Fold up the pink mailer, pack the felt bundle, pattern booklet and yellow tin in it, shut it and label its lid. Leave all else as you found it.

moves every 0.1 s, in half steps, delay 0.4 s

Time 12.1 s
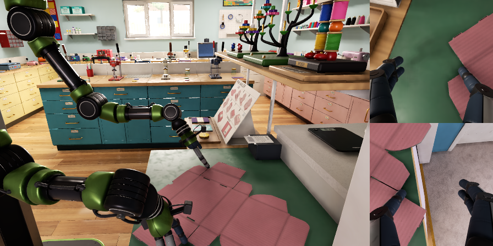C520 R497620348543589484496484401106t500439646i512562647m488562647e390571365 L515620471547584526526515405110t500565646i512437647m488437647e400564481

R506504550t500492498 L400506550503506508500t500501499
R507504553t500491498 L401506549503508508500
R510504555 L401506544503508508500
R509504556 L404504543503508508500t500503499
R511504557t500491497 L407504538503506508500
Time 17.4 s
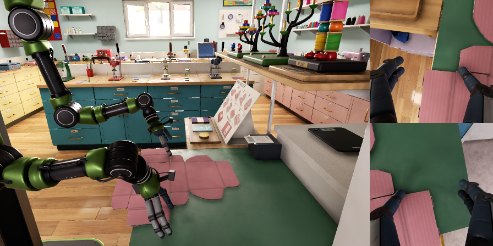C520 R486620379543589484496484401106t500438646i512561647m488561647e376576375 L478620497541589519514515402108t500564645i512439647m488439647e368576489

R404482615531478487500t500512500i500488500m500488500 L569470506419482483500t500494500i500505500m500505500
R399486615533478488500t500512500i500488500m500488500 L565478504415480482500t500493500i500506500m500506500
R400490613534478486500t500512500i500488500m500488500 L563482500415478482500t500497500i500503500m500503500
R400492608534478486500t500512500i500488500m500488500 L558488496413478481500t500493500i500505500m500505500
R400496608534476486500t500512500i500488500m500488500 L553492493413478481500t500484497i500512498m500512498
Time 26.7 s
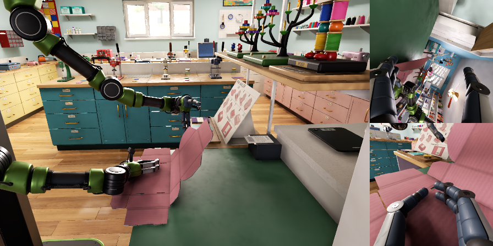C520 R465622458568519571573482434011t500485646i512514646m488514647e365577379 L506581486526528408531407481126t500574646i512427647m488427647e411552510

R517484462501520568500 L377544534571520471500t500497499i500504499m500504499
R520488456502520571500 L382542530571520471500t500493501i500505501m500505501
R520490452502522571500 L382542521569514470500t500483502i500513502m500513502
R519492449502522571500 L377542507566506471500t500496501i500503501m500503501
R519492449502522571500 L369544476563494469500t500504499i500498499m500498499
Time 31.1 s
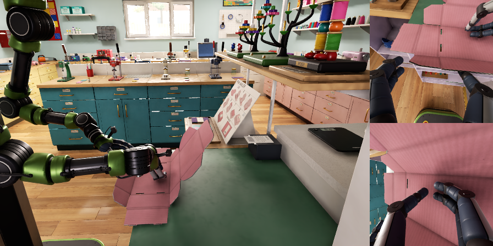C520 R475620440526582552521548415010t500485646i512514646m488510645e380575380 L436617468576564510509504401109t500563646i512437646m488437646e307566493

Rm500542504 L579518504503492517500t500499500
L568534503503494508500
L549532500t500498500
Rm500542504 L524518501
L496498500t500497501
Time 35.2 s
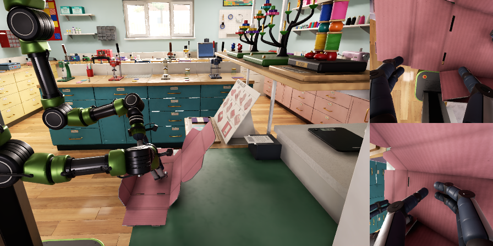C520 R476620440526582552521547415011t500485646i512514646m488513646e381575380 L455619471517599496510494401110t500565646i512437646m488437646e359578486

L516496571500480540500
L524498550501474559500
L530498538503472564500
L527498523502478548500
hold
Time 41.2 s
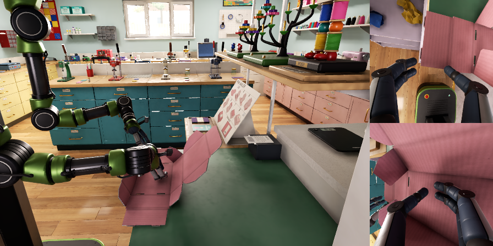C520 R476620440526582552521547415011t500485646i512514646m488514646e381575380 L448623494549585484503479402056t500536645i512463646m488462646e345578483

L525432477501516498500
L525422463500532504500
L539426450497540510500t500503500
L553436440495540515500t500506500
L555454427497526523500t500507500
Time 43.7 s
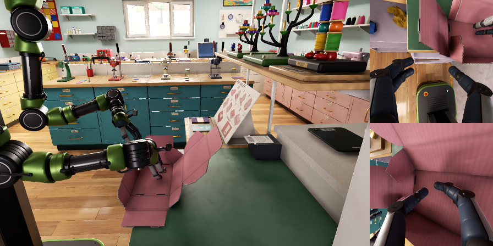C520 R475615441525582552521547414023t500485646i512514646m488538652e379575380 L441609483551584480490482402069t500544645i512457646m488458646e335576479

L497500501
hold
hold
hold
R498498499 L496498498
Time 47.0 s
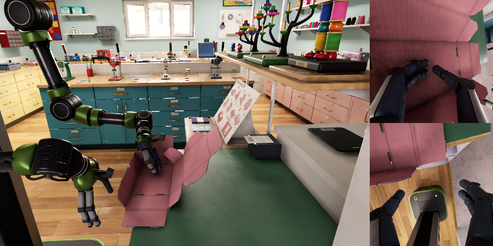C520 R437616385521597509493510401109t500436645i512563646m488563647e339567379 L470620440536578450478454414006t500511644i512487646m488489645e369567485

Lm500486506
Lm500485507
Lm500483507
Lm500482507
Lm500480507
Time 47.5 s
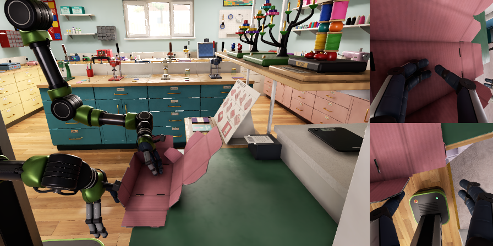C520 R442623385521597509491511401109t500436645i512563646m488563647e344568378 L470621440537578450478455414008t500515646i512486647m488494643e369567486

R501500498 Lm500479507
Lm500478507
Lm500477507
Lm500475507
Lm500474508
Lm500473508
Lm500472507
Lm500471507
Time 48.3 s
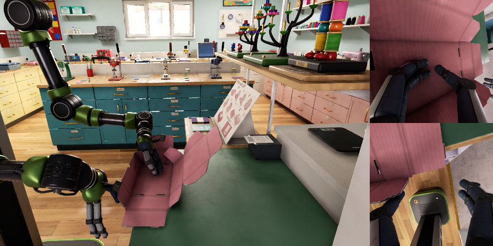C520 R442623384521597509491511401109t500436645i512563646m488563647e344568378 L470620440537578450478455414009t500515646i512486647m488492644e369567486

R515496497 Lm500470507
R541488490497500501500 Lm500469507
R565478495496500503500 Lm500468507
R577470512 L497516501m500467506
R573466537495500504500 Lm500467506
R560470559 Lm500466506
R540478576495500504500t500499500 Lm500465506
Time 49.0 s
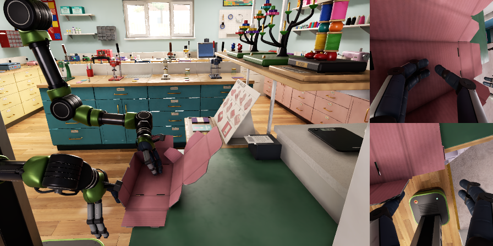C520 R443622384521597509491511401109t500436645i512563646m488563647e346568378 L470620440537578450478455414010t500515646i512486647m488491646e369567486

R518488588t500498500
R493500589496500503500 Lm500464505
R469512583498500504500t500497500 Lm500463505
R460516565498498504500 Lm500462505
R468512540 Lm500461505
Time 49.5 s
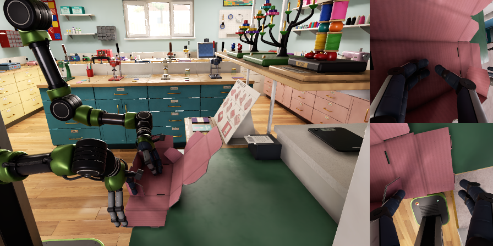C520 R456617390518598506491508401108t500437646i512563646m488563647e359569376 L470620440536578450478455414010t500515646i512486647m488490646e369567486

R496500507500500500500
R530488472501500498500 Lm500461505
R550478442504500497500 Lm500460505
R552478419504500497500 Lm500460505
R542482405505500496500t500501500 Lm500459505
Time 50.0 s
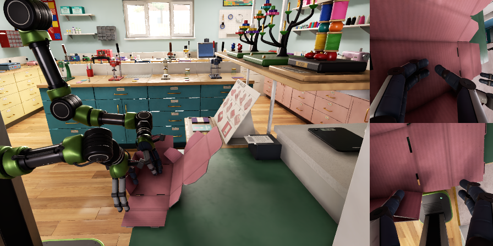C520 R452618404516599504491505401110t500435646i512563646m488563647e356569376 L470620440536578449478454414010t500515646i512486647m488489645e369567486

R528488396
R519492402503506508500 Lm500458505
R514496420501514530500
R520500438499524551500
R533502454497528563500 Lm500458505
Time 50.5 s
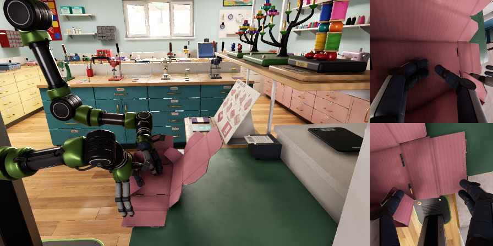C520 R459615394518598506491508401111t500435646i512563646m488563647e362569376 L470620440536578449478454414011t500515646i512486647m488489645e369567486

R548504464497530568500
R560506470496532570500
R574508477497530563500 Lm500457505
R586510481497524555500
R593512489499518542500
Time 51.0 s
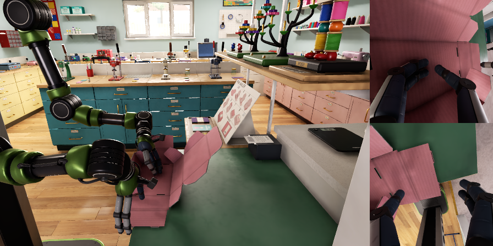C520 R463615379499600506480506402110t500436646i512563646m488563647e375567372 L470620440537578449478454414011t500515646i512486647m488488646e369567486

R592518495
R582520515498506513500 Lm500457504
R557516551 Lm500456504
R529510580498502499500
R495500572497502492500
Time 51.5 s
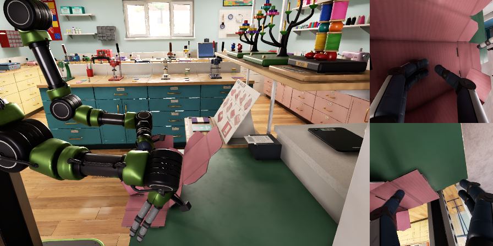C520 R476617373460591509463492408110t500436646i512563646m488563647e408553367 L470620440536578449478454414011t500515646i512486647m488488646e369567486

R467490546493504487500
R445486528492502485500t500494498
R432478533488502483500t500491498 Lm500463504
R433464544486502479500t500491498 Lm500465504
R442456560485506477500 Lm500465505
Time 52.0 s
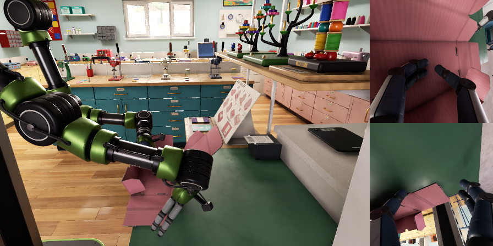C520 R488618381456589510459490409104t500441647i512563646m488563647e424539368 L470619440536578450478455414013t500515646i512486647m488484646e369567486

R454464573486508475500t500496499 Lm500466505
R470480586486508475500t500498499 Lm500467506
R488498590487508473500t500500499 Lm500467506
R507518587489508474500 Lm500468506
R522532576489510474500t500501500 Lm500469506
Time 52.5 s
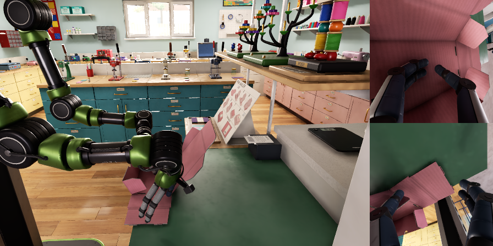C520 R478613388469595504455489411112t500434645i512563646m488563647e401557374 L470619440537578450478455413013t500515646i512486647m488484646e369567486

R523530552492508480500 Lm500469506
R513518527 Lm500470506
R495494493503498504500
R478472464508494515500 Lm500470506
R475466434511490523500t500500501
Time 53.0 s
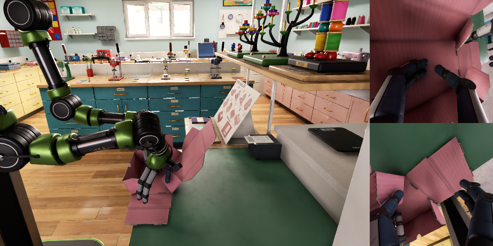C520 R476613404486599497448490415111t500434645i512563646m488563647e390563380 L470619441537578450478455413013t500515646i512486647m488485646e369567486

R481472414513490527500 Lm500470506
R495486403513490527500t500501501
R508498401513490527500t500501500 Lm500471506
R509502424
R507502454505496512500
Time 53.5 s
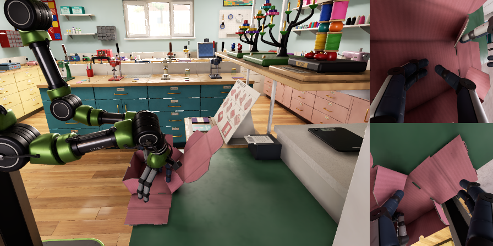C520 R475612403485599498448490415111t500435645i512563646m488563647e389563380 L470619441537579450478455413012t500515646i512486647m488485646e369567486

Lm500472506
hold
hold
hold
Lm500472506
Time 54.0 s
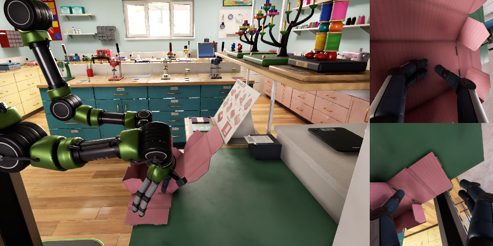C520 R475611387470595504455490411110t500436646i512563646m488563647e398559374 L470619441537579450478455413012t500515646i512486647m488486646e369567486

hold
R503502499
Lm500473506
hold
hold
R500502500
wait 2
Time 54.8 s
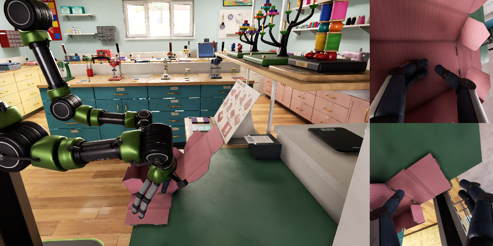C520 R475611387469595504455489411110t500436645i512563646m488563647e398559373 L470619441537579450478455413012t500515646i512486647m488486646e369567486

R492508489505522482500t500493500i500507500m500508500 Lm500474506
R484516483511544465500t500486498i500514498m500515498
R480526486516562452500t500477492i500523492m500523492
R484532496519568454500t500473485i500527486m500526486
R498530508526566484500t500474483i500527484m500526484
R509528518537560519500
R516526526546552546500 Lm500474506
R517530538553546558500
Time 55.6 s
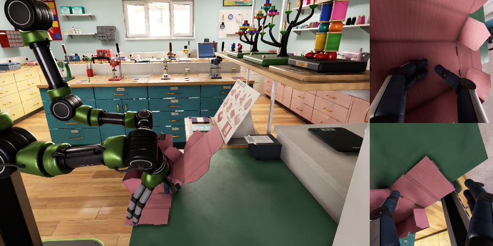C520 R474613385484598512440500420126t500423644i512575645m488576645e387564373 L470619441537579450478455413012t500515646i512486647m488486646e369567486

R509534561560542559500
R503536582564536555500m500501499
R498528596557526542500
R497514595546516528500
R488496572537510512500
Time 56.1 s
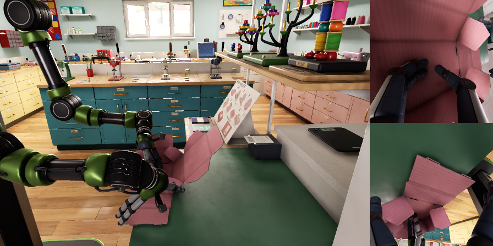C520 R475619390486591540413507452126t500398627i512602629m488602629e382565372 L470619441537579450478455413012t500515646i512486647m488486646e369567486

R477482545532510503500
R469482525526514493500
R467486517520516488500
R469496518511520483500
R474502520506524483500
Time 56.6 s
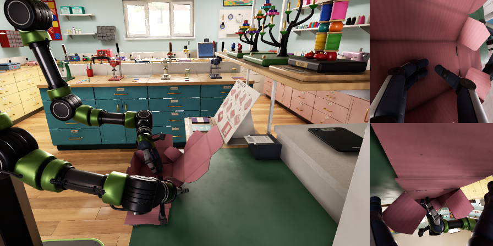C520 R474622407473564572405495468126t500397627i512602629m488602628e391562371 L470619441537579450478455413012t500515646i512486647m488486646e369567486

R484502523503528486500
R492500525505528491500
R497498519503520495500
hold
R502498505501504498500
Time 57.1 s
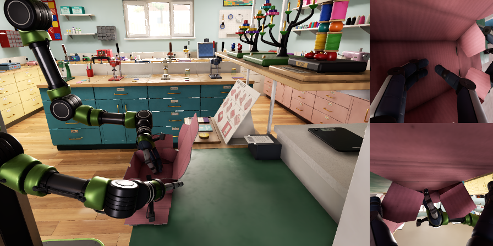C520 R469620412486556582402506479126t500397627i512602629m488602628e377566373 L470619441537579450478455413012t500515646i512486647m488486646e369567486

Rt500499499
hold
Lm500473506
Rt500499500i500495503m500495503
R501496503502500501500t500499500i500487508m500486509
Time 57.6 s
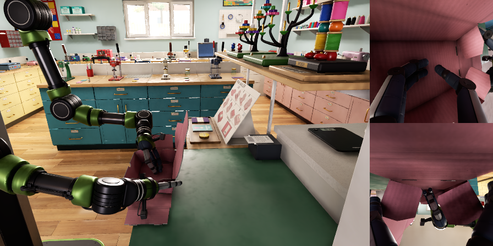C520 R468620415499555584401509493126t500397627i512602629m488602628e369568375 L470619441537579450478455413012t500515646i512486647m488486646e369567486

R503494504504500505500t500501501
R504490505508500506500i500488508m500487508
R506488505510500507500i500490507m500503498
R507486508510502507500i500487509
R507488508508502506500i500487508
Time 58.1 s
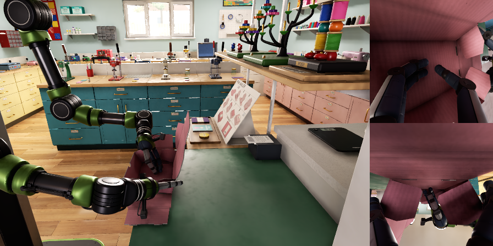C520 R468620415500554584401509494126t500395626i512595634m488595633e368568375 L470619441537579450478455413012t500515646i512486647m488486647e369567486

R506490505i500492503
R505492503504500502500t500505504i500494502m500495503
Rt500511508i500489503m500490506
Rt500516511i500485505m500486508
R503498504m500489506
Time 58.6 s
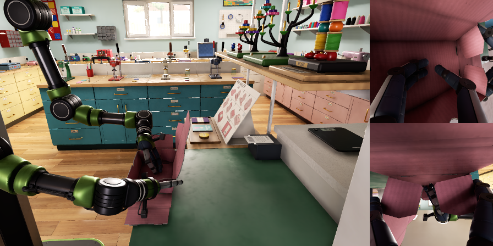C520 R469618416498549587400504495126t500397627i512582643m488596633e370568374 L470619441537579450478455413012t500515646i512486647m488486647e369567486

Rt500518510i500481507m500485507
Rt500516508i500481507m500487506
Rt500516508i500477507m500486506
Rt500516508i500472505m500486506
Ri500471504
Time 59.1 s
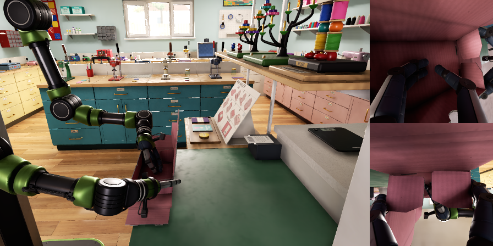C520 R469617416499548588400504496126t500408634i512575645m488583640e370568374 L470619441537579450478455413012t500515646i512486647m488486647e369567486

R504502506
Rt500514507
Ri500474504 L496520495m500475506
L496510491
Rt500514506 L495496488
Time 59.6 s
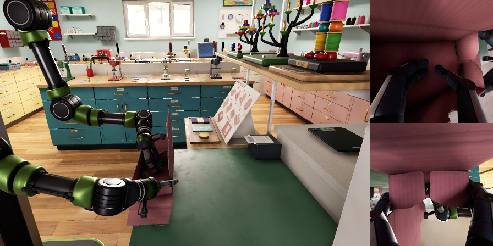C520 R469617415498548588400504496126t500414638i512571646m488571646e370568374 L470619441537578450478455413012t500515646i512486647m488485647e369567486

L496480489
R502502505t500513506m500491503 L495466493m500479504
R490502502 L488454505502498496500m500484502
R479500496 L477446515505494491500m500492500
R476500494 L467442521506492488500m500511497
L465446520506492488500m500520496
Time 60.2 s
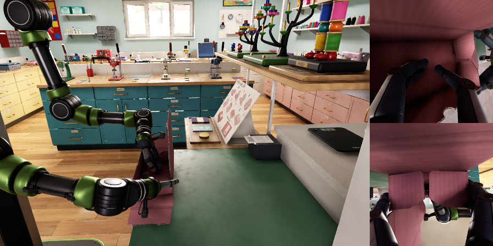C520 R469617416498548588400504495126t500413637i512570646m488570646e370568374 L470617439536579450478455413017t500515646i512486647m488476651e368567485

L474458516505494491500m500519495
L483474512m500513497
Lm500506498
hold
hold
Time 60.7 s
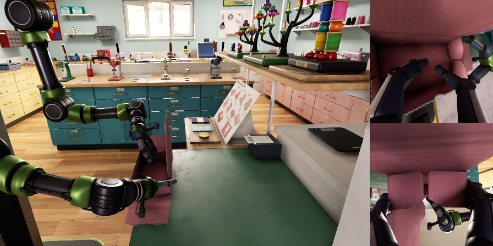C520 R467617416498548588400504495126t500412637i512568646m488569647e368568374 L466607442542578454479459411017t500515646i512486647m488477649e360568486

hold
Rt500513507i500475504m500492503 L500474518502504483500t500508500i500492500m500492500
L503450538506506467500t500517500i500483500m500484500
L505432561507510452500t500524500i500476500m500476500
L504430572507512447500t500523500i500477500m500477500
L504434581508514445500
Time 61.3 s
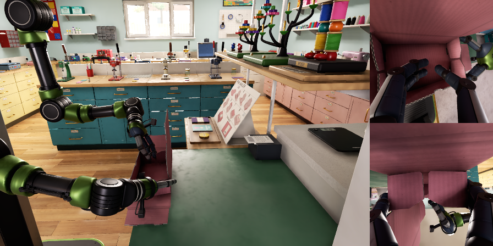C520 R467617415497548588400504495126t500412637i512568646m488569647e368568374 L464605443544578455480460411012t500515646i512486647m488485647e357569486

L511438580507512450500
L530450565506508465500
L553464545505504485500
L573480528504502502500i500499500
L584492520504500511500
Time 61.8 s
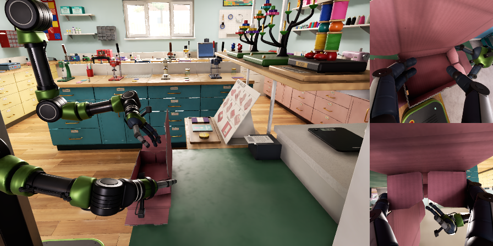C520 R467617415497548588400504495126t500411636i512567647m488568648e368568374 L466594454561565454464471411064t500542646i512461647m488460647e352569486

L588506516502500514500
L588518513503500515500i500497500
L582530510503500517500
L573538506503500517500i500495500
L553532502503500513500i500495501
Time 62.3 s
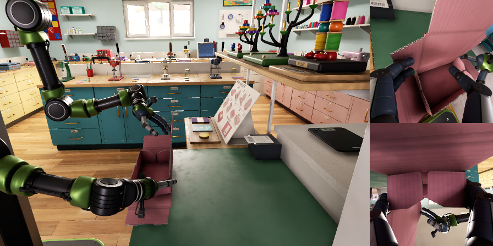C520 R467617415498548588400504495126t500411636i512567647m488568648e368568374 L476587463567559454458479412069t500544646i512459647m488457647e362568488

L525518499
L483490498500500496500
L449468499499500488500t500499500
L420460498496500482500i500499500m500501500
L403466500497498483500t500496500i500503500m500503500
